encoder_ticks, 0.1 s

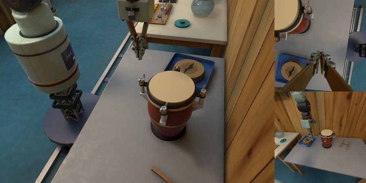R joints 15 28 132 0 19 -92, 562 -140 956, 0 0 -100, -97 22 0, 3. Torso joints 143. Base. Camera 678 -870 1470, -13 68 -72, 99 13 -7
2215,2371,3550,2047,2268,1004,3,143,0,0,2048

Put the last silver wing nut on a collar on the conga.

2220,2339,3497,2050,2353,763,0,143,0,0,2048
